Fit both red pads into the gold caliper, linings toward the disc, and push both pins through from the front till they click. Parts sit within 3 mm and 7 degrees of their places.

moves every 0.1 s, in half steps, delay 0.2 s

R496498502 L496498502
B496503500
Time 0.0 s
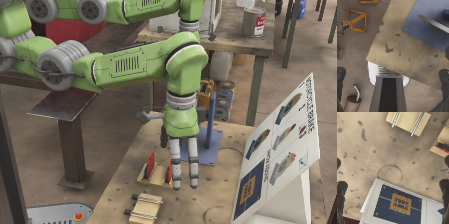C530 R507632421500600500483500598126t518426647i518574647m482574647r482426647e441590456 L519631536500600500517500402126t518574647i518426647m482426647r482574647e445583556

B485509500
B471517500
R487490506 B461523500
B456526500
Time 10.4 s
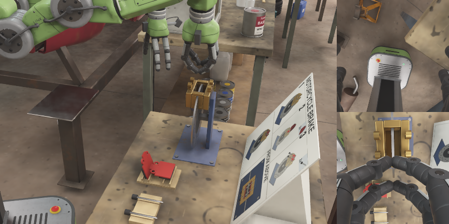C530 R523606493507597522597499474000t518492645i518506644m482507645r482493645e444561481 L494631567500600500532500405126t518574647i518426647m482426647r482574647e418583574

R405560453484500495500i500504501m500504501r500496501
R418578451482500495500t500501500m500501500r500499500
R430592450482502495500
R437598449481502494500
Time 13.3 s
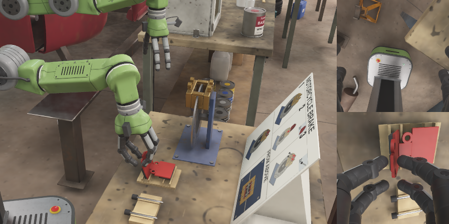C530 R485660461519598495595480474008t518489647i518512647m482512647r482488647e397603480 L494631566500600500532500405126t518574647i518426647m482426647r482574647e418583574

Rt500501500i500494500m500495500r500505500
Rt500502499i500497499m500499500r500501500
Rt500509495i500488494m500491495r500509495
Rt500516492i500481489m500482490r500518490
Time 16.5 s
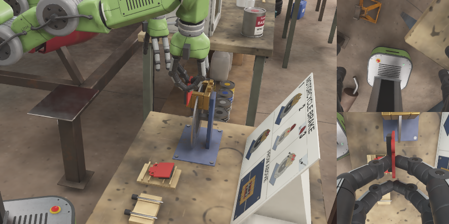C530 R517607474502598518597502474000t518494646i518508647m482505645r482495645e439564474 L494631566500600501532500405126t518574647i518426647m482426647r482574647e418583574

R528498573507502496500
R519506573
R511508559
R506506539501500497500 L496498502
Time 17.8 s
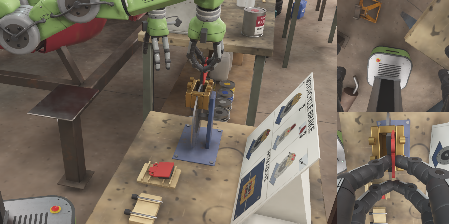C530 R528605496504597523596502474000t518494646i518508647m482505645r482495645e448558482 L494631567500600500532500405126t518574647i518426647m482426647r482574647e418583574

R496508502e508518498
R496510502
R496508502
R496510502
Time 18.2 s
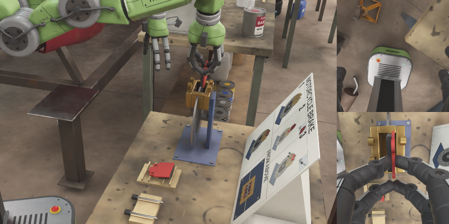C530 R528608496504597524597502475000t518494646i518508647m482505645r482495645e448561482 L494631566500600500532500405126t518574647i518426647m482426647r482574647e418583574

R496508502t500516492i500474485
R496508500
R495506498
R497504495
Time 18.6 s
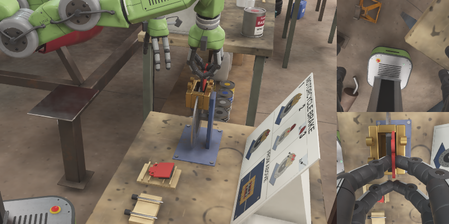C530 R528611496504597524597502475000t518494646i518508647m482505645r482495645e448563482 L494631567500600500532500405126t518574647i518426647m482426647r482574647e418583574

R499500494
R501498497498500501500
R502500504493500504500
R500504509487500504500
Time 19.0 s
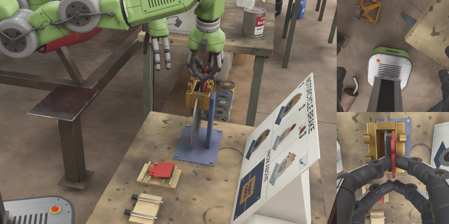C530 R528611494504597524597502475000t518494646i518508647m482505645r482495645e449564481 L494631566500600500532500405126t518574647i518426647m482426647r482574647e418583574

R497504513486500503500
R497502513484500504500
R497502513484500504500
R496502511486500503500
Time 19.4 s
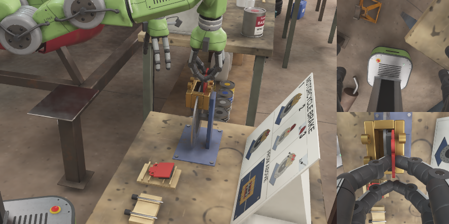C530 R529613496501599515597503474000t518494646i518508647m482505645r482495645e451562484 L494631567500600500532500405126t518574647i518426647m482426647r482574647e418583574

R496506511487500502500
R497506508489500501500
R497508508492500502500
R497508504494500501500
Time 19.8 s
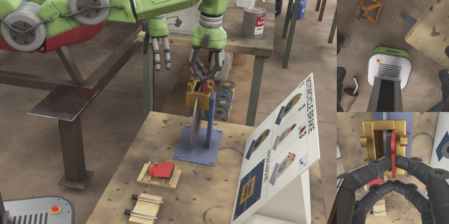C530 R529614498499600505597502474000t518494646i518508647m482505645r482495645e452561488 L494631567500600500532500405126t518574647i518426647m482426647r482574647e418583574

R496508502
R496506502
R496508502
R496510500
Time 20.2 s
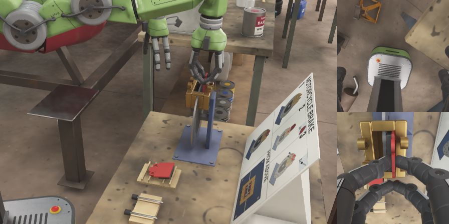C530 R529617498498600501597502474000t518494646i518508647m482505645r482495645e453562490 L494631567500600500532500405126t518574647i518426647m482426647r482574647e418583574

R496510500
R496508500
R496508502
R496508502
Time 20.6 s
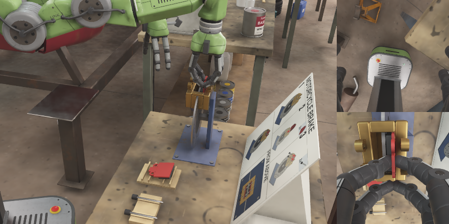C530 R529620498498600501597502474000t518494646i518508647m482505645r482495645e453564490 L494631567500600500532500405126t518574647i518426647m482426647r482574647e418583574

hold
hold
hold
R496498500t500511495i500481490m500485492r500515492
R496500500t500503499i500494498m500495498r500505498
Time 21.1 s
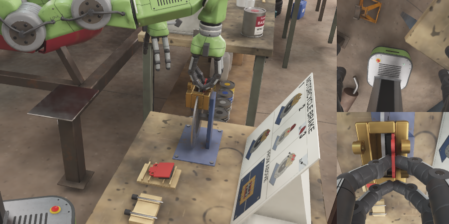C530 R529621498498600501597502474000t518494646i518508647m482505645r482495645e453565490 L494631567500600500532500405126t518574647i518426647m482426647r482574647e418583574

Rt500499500i500501500m500501500r500499500e505504502
Rt500499500i500501500m500501500r500499500
Rt500498500i500501500m500502500r500498500
R496496502t500498500i500502500m500502500r500498500
R496482502t500493499i500506499m500506500r500494500e508498503 Le504498500
R496464500t500489499i500511499m500512500r500488500e509496500 Le504496500
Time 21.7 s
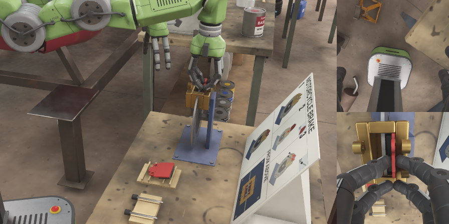C530 R529621498498600501597502474003t518492647i518510647m482508646r482493646e453566490 L494631567500600500532500405126t518574647i518426647m482426647r482574647e418583574

R488454495t500485500i500515500m500517501r500483501e504490498
R479452484500504500500t500483500i500517500m500519501r500481501e496492493
R460464464500516504500t500482500i500518500m500520500r500480500e482500482
R443478443499534507500t500482500i500518500m500519500r500481500e471508472
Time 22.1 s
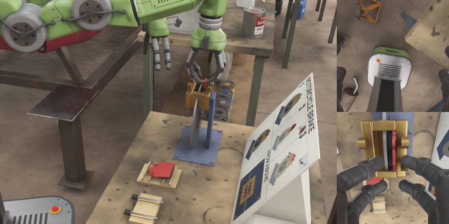C530 R528615498498600501597502474024t518480646i518520646m482518646r482482646e453565490 L494631567500600500532500405126t518574647i518426647m482426647r482574647e418583574

R431490429500552509500t500484500i500516500m500517500r500483500e461506466 Le504500500
R425506426499568512500t500490500e459512462
R428538431496576515500e463526467
R437568440495578516500t500499500m500502500r500498500e468538471
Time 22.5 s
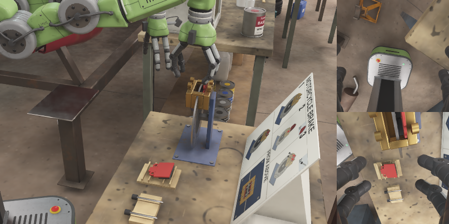C530 R518609487496600502588505452068t518457647i518542647m482542647r482458647e445566484 L494631567500600500532500405126t518574647i518426647m482426647r482574647e418583574

R448594454493582517500e476548478
R457610463491584518500
R462616468488584517500
R463614469487582515500
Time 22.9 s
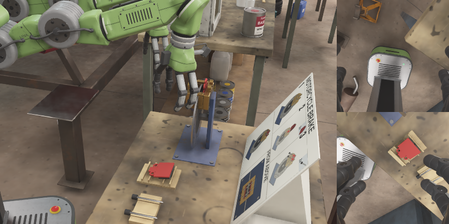C530 R504623474487599504545509411078t518453646i518547647m482547647r482453647e437575478 L493631566500600500532500405126t518574647i518426647m482426647r482574647e418583574

R464606473488568512500
R468592476489550510500
R476566483494528505500
R484542490
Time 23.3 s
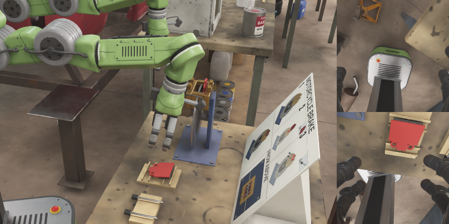C530 R497648467478597506487503401078t518453646i518547647m482547647r482453647e434584475 L494631566500600500532500405126t518574647i518426647m482426647r482574647e418583574

R492518497
R494504501499500498500
hold
hold
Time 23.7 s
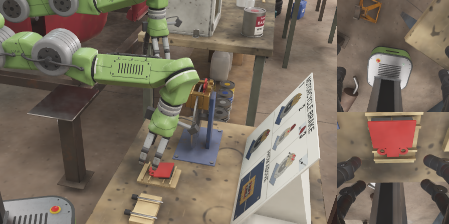C530 R493658464476597507474500403078t518453646i518547647m482547647r482453647e432589474 L494631566500600500532500405126t518574647i518426647m482426647r482574647e418583574

R499512503
R499528503
R498534501
R498536501
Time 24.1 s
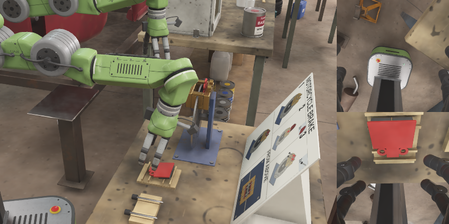C530 R493661464476597507474500403078t518453646i518547647m482547647r482453647e432591474 L494631566500600500532500405126t518574647i518426647m482426647r482574647e418583574

R498534501
R498528501
R498514501
hold
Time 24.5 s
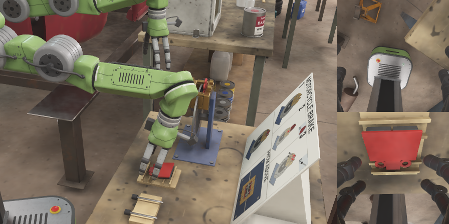C530 R493668464476597507474500403078t518453646i518547647m482547647r482453647e433593473 L494631566500600500532500405126t518574647i518426647m482426647r482574647e418583574

hold
Rt500503500i500497500m500497500r500503500
Rt500509500i500492500m500492500r500508500
Rt500503500i500498500m500498500r500502500
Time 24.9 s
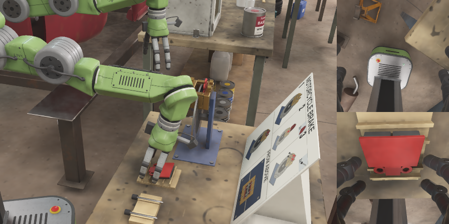C530 R493670464476597506474500403078t518453646i518547647m482547647r482453647e433594473 L494631566500600500532500405126t518574647i518426647m482426647r482574647e418583574

Rt500504500i500493500m500493500r500507500
Ri500498500m500498500r500502500
Rt500505500i500495500m500495500r500505500
Rt500505500i500495500m500495500r500505500
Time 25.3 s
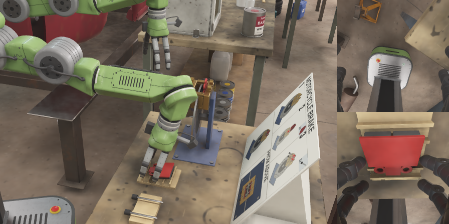C530 R493670464476597506474500403067t518459647i518542647m482542647r482458647e433594473 L494631566500600500532500405126t518574647i518426647m482426647r482574647e418583574

Rt500502500i500496500r500504500
Rt500505499i500491499m500492499r500508499
Rt500507499i500489498m500492498r500508498
Rt500509499i500487498m500491498r500509498
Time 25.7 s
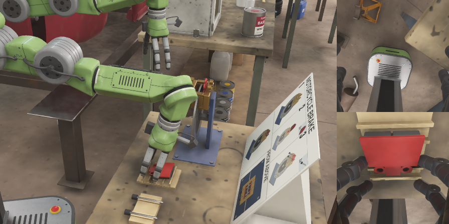C530 R493670464476597506474500403061t518462647i518539647m482536647r482464647e433594473 L494631566500600500532500405126t518574647i518426647m482426647r482574647e418583574

Rt500510499i500486498r500507499
Rt500509499i500487498r500504500
Rt500507499i500489499m500501501r500499501
Rt500506499i500491499m500504501r500496501
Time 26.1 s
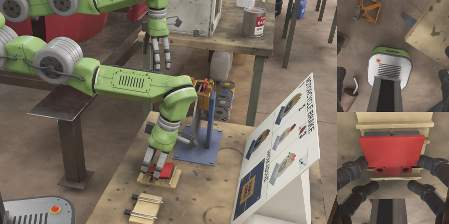C530 R493670464476597507474500403059t518463647i518538647m482527645r482473645e433594473 L494631566500600500532500405126t518574647i518426647m482426647r482574647e418583574

Rt500505499i500493499m500505501r500495501
Rt500504500i500494500m500505501r500495501
Ri500495500
Rt500505500i500493499m500501500r500499500
